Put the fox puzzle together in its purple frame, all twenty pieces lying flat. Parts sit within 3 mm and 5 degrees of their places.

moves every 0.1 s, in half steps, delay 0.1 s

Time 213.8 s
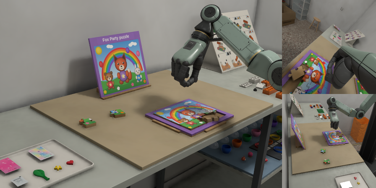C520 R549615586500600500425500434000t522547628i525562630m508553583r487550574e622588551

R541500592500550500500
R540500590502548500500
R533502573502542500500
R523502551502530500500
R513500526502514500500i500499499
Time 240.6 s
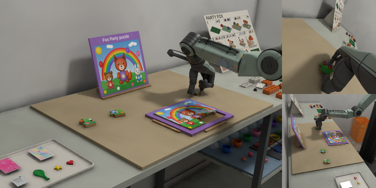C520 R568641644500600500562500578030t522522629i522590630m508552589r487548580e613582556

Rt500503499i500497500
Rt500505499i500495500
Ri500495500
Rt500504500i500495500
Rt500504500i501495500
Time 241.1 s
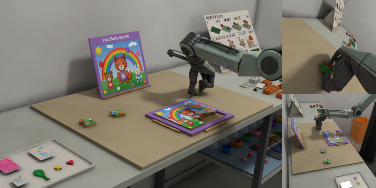C520 R568641644500600500562500578023t522526628i522585630m508552589r487548580e613582556

Ri500495500
Rt500500499i500498499
Rt501504498i501495497m500500498r500500497
Rt501509497i501491496m500500496r500500496
Rt501510497i502490496
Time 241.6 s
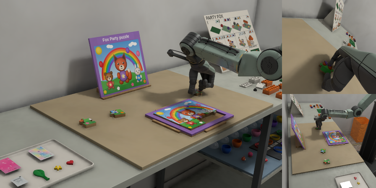C520 R568641644500600500562500578020t522528629i523582630m508552588r487549578e613582556

R500496500t501511497i502488496m500500496r500500497
R500484500m500500496r500500497
R501472494500496500500m500500496r500500497
R499460474500486500500t500512496m500500496r500501497
R500458453500474500500m500500496r500501497
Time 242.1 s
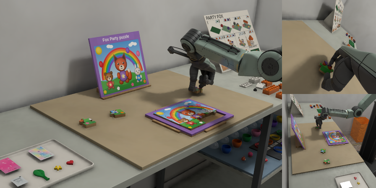C520 R569637643500600500560500580020t523528630i523582631m508552581r487549573e614582555

R499470437500462502500
R499484425500454502500m500501497r500501497
R498494417500448500500
R496498409500444500500
R498500405500444502500m500501499r500502498
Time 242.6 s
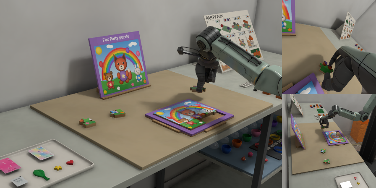C520 R568631623499600501523500597021t522528630i523582631m508553577r486550569e626594539

R499500405498444502500
R498500407498442502500
R498502407498442502500
R498504405496442503500
R498504405496442503500
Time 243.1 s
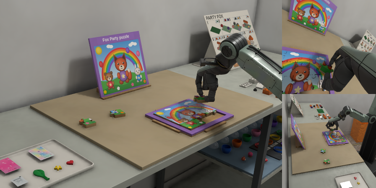C520 R567631597498600500469499595021t522528630i523582631m508554576r486552567e644602521

R498504409498444502500
R497508415498448502500
R497518436496460501500
R499526460496474501500
R499520480498486500500
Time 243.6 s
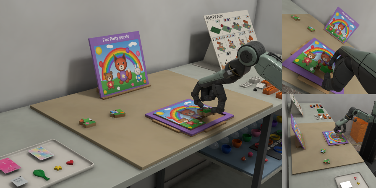C520 R567634576498600498430500572021t522528630i523582631m508554576r486552567e658603510

hold
hold
R500500500498500502500
hold
hold
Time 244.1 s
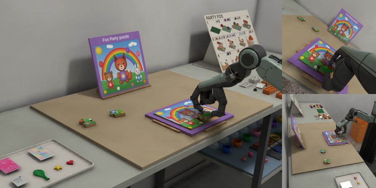C520 R567635574497600497428500569021t522528630i523582631m508554576r486552567e660603509

R500502500500500498500
R500506498
R500508498
R500508500
R500506500
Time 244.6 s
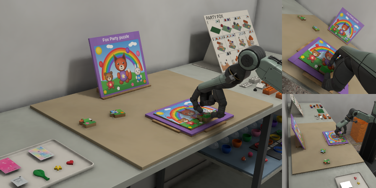C520 R567637574498600497428501569021t522528630i523582631m508554576r486552567e660603509

R500504500
R500504500
R500504500
hold
hold
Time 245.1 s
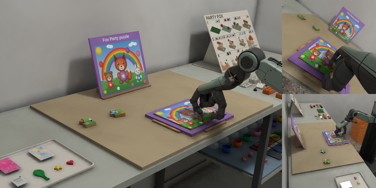C520 R567638574498600497428501569021t522528630i523582631m508554576r486552567e660603509

hold
R500502500500502500500
R500504502
R500504502
R500504500
hold
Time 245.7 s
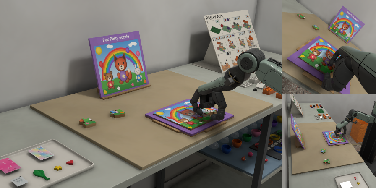C520 R567639574498600497428501570021t522528630i523582631m508554576r486552567e660603509

hold
hold
R500500500498502500500t500506497i501494498
Rt499500500i500499500
R500496500500500500500t500499500i500501500
R498492498
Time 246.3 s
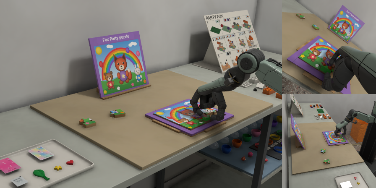C520 R567639574498600496429501570021t522528630i523582631m508554576r486552567e660603509

R487480498t501498500i500502500
R471468495t500496500i499505500m500499505r500498505
R435468491498500502500t499495501i499507500m500498509r500496508
R404474486496502503500t499497500m500498509r500497508
R387484483494502503500m500500507r500499507
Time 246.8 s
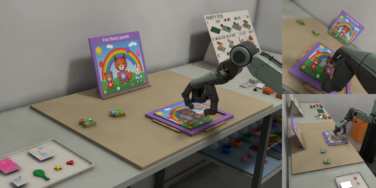C520 R556632572497600496429501570029t522523630i522589631m508552583r487549573e654603513

R383492482495502505500t500500499m500500505
R383498482497502507500r500500503
R383498480497502507500
R383498482495502507500
R383500482495502507500
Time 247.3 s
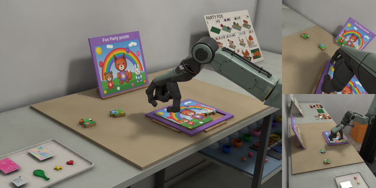C520 R523631567493599492430501572029t522522629i522590631m508552589r487548579e631599522

R383502482497502507500
R383500484497502507500
R385500484497502507500
R389500483497504507500
R402504485497504507500
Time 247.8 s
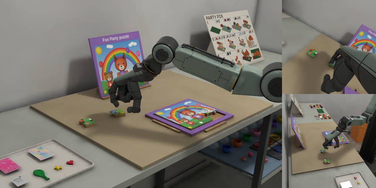C520 R491631562489599488432501573029t522522629i522590631m508552589r487548579e606588526

R417508488497502507500
R427514490
R444522494499502506500
R462528494
R484520499
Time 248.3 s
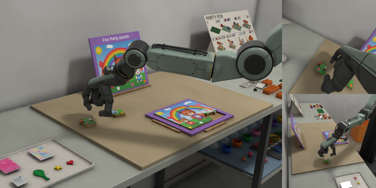C520 R470635559486598486433501574029t522522629i522590631m508552589r487548579e586573528

hold
hold
hold
hold
R498502498
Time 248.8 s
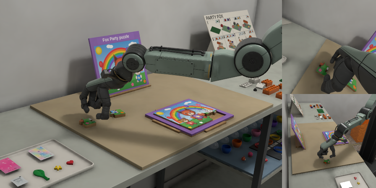C520 R469637559485598486433500575029t522522629i522590631m508552589r487548579e585571528

R495510495
R493520493
R493524495
R495518497
R500510498
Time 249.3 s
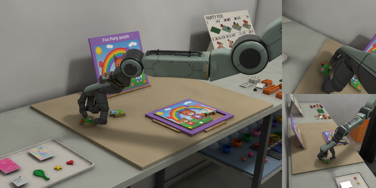C520 R467641558485598486433500574029t522522629i522590631m508552589r487548579e582569528

hold
hold
hold
Rt500501500i500498500
Rt500505500i500495500
hold
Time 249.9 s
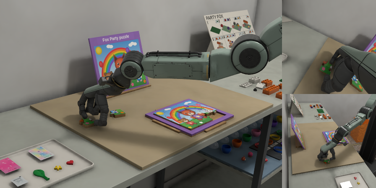C520 R468642558485598486433500575028t522523629i522589631m508552589r487548579e582569528

Ri501495500
Rt501503500i501495500
Rt501503500i501495500
Rt500499499i500499499
Rt500502498i500496498m500500499r500500499
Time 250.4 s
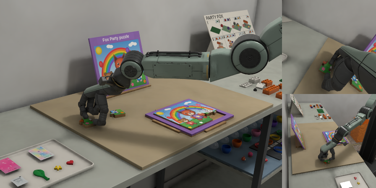C520 R468642558484598486433500575020t522528630i523583631m508552589r487548579e582569528

R500498500i500497498m500500497r500500498
R500488500t500504499i500496499r500500497
R502474500t500504499i501495499m500500497r500500497
R517466505t500505498i501494498m500500497r500500497
R534462508500498500500t500506498i501493498m500500497r500501497
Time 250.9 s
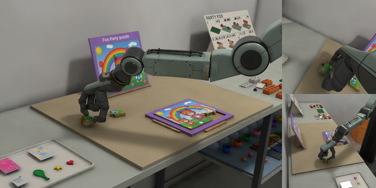C520 R468638558484598486433500575020t522528629i523583631m508552585r487549576e583570528

R551468511
R566478515498498500500t500507498i501491497m500501497r500501498
R576488517
R587494521t500508497i502490496m500501497r500501498
R600498525498498500500
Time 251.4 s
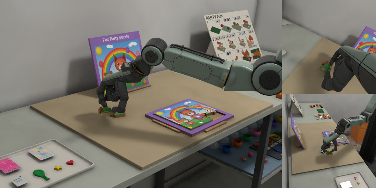C520 R485631562484598486432499574020t522528629i523582631m508553581r487550572e599583527

R608502526498496500500t500510496i502489496m500500498r500501498
R612502525
R612502527500496498500t500511496m500500498r500500498
R610502527498496498500i502488495r500500498
R610502525
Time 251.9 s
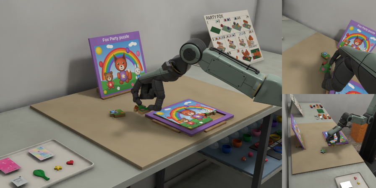C520 R515631569483597485430499572020t522528629i523582631m508553578r486551569e623596525

R612502525498498498500m500501498r500501499
R612502527
R610502527500498498500
R610504525500496500500
R610504525
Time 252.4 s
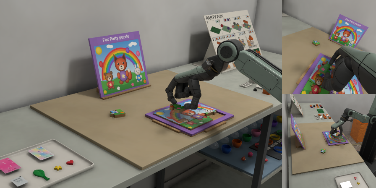C520 R546631575483597484429499570021t522528629i523582631m508554576r486552568e645602519

R608506526498498498500
R604510524498498498500
R583518520
R553526513500498498500
R528524507
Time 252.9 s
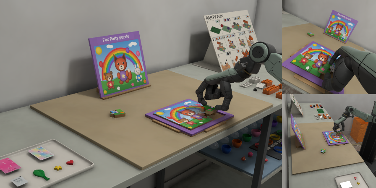C520 R572633581482597482428499569021t522528629i523582631m508554576r486552568e658603509

hold
hold
hold
hold
R500502502500502500500
R502506502498504500500
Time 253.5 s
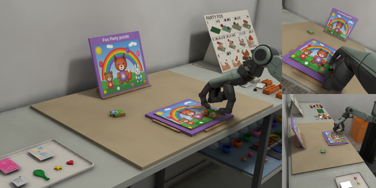C520 R574636582483597482427500569021t522528629i523582631m508554576r486552568e659603508

R502508500
R500508500
R500506500
R500506500
R500504500
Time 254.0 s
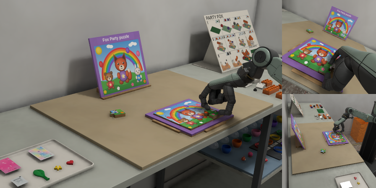C520 R574638582483597482428501570021t522528629i523582631m508554576r486552568e659603508

R500504500
hold
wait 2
R500500500
R500502500500502500500
R500504500500504500500
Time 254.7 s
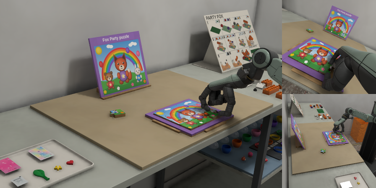C520 R574638582483597482428501570021t522528629i523582631m508554576r486552568e659603507

hold
hold
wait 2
Rt501506498i501494498
R500498500t499500500i500499500
R500496500t500499500i500501500
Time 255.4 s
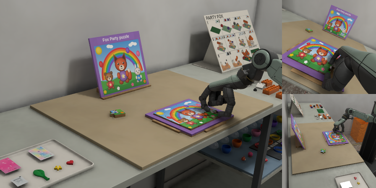C520 R574639582483597482430501571021t522528629i523582631m508554576r486552568e660603507

R498492500
R488482500t500498500i500502500
R471470499502502500500t500496500i499505500m500499506r500498505
R439468499503506495500t500494501i499507500m500499507r500499506
R408474496505508493500t500496500m500500507r500499506
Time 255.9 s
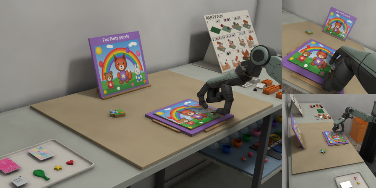C520 R571635582482597483430500572025t522526629i523585631m508554577r487551569e658603509

R388484497507508493500i499502500m500500507r500499506
R384492498507510493500t500500499m500499506r500498505
R384496496507510493500
R384498496507510493500m500500502r500499502
R384498498507510495500r500500501
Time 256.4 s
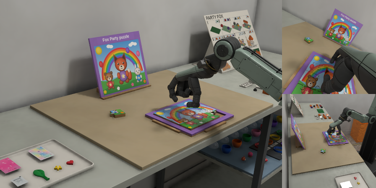C520 R542631582489599489437501578030t522522629i522590631m508552588r487548579e640601522

R384500498507508495500
R386500498507508493500
R390502497507510493500
R402504497507508495500
R414508499507506495500
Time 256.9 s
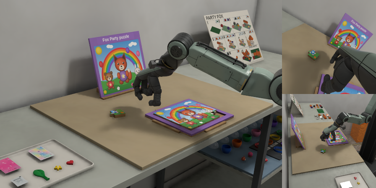C520 R510631581496600496445501583030t522522629i522590631m508553589r487548580e612590529

R427514501505506495500
R445524501504506497500
R468526502
R488516502
hold
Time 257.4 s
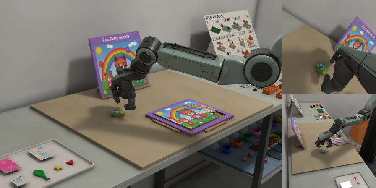C520 R492636581501600500449501586030t522522629i522590631m508553589r487548580e594578531

hold
hold
hold
hold
R500502500
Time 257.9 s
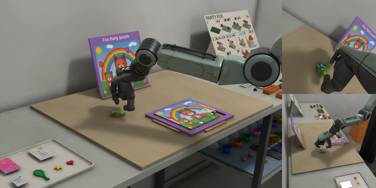C520 R492636581500600500449500586030t522522629i522590631m508553589r487548580e594579531

hold
hold
R493510497
R489520494
R491522495
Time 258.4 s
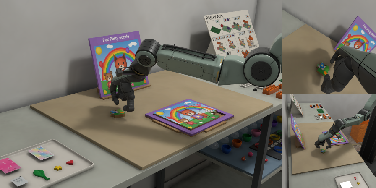C520 R492637581500600500449500586030t522522629i522590631m508553589r487548580e593578531

R495518497
R500512498
hold
hold
hold
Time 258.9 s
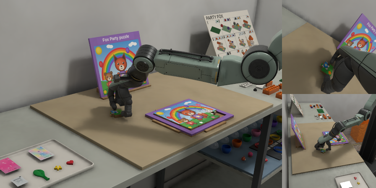C520 R490641580500600500449500586030t522522629i522590631m508553589r487548580e592577531

hold
Rt500504500i500497499
Rt501505500i501496499
hold
Rt500502500i500495500
Rt500503500i500495500
Rt500503500i501495500
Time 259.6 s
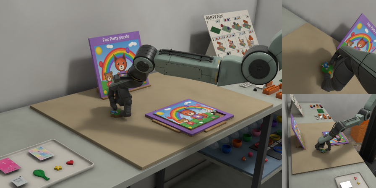C520 R490641580500600500449500586022t522527629i523584630m508553589r487548580e592577531

Rt500499500i500498500
Rt500502499i500497499m500500499r500500499
Rt501507497i501493497m500500496r500500496
Rt501506498i501495498
R500492500t500507498i501493498m500500496r500500496
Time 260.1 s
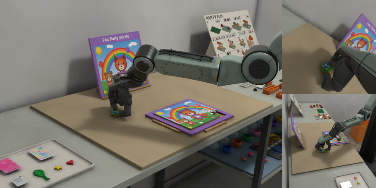C520 R490641580500600500449500586021t523528629i523582630m508553586r487548577e592577531

R500478500t500508497i501492497m500500496r500500497
R513468502i501491497m500500496r500500497
R537462504500498500500t500509497m500500496r500501497
R556462506500496500500i502489496m500500497r500501497
R574474507498494500500t500510497m500500497
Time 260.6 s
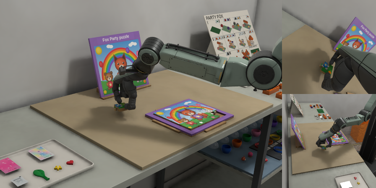C520 R496634581499600500448499585020t523528629i523583631m508553580r487549572e596580531

R589486509498492500500t500511496r500501498
R599494511498492500500i502488496m500501498r500501498
R612498513498492498500
R618502512498490498500t501512496i502488495m500501498r500501498
R620502511498490500500
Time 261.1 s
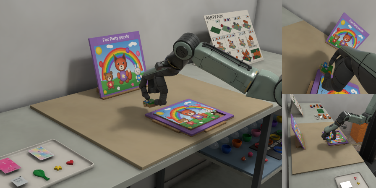C520 R522631583498600499442500581021t522528629i523582631m508554577r487550569e618594528

R620502511498490500500
R620502511498490498500
R620502513500490498500
R620502513500490500500
R618504512498492500500
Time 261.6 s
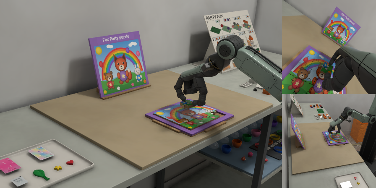C520 R552631586498600499435500576021t522528630i523582631m508554576r486551568e644601520

R614506511498492498500
R595514510498492498500
R564524507
R533524504500498498500
R513512502
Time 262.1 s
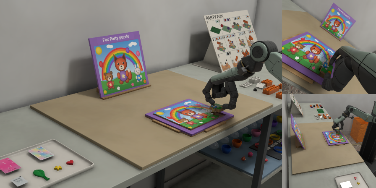C520 R580634588497600497429500571021t522528630i523582631m508554576r486551567e658603509

hold
hold
R500500500
R500502500
R500506500498500502500
R502506500
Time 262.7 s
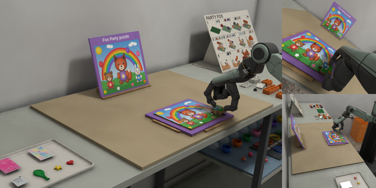C520 R581636588497600497429500570021t522528630i523582631m508554576r486551567e659603508

R502506502
R500506500
R498506500
R500506500
R500504500
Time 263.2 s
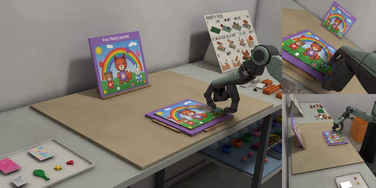C520 R581637589497600496429500570021t522528630i523582631m508554576r486551567e659603508

R500504500
hold
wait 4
R500498498
hold
hold
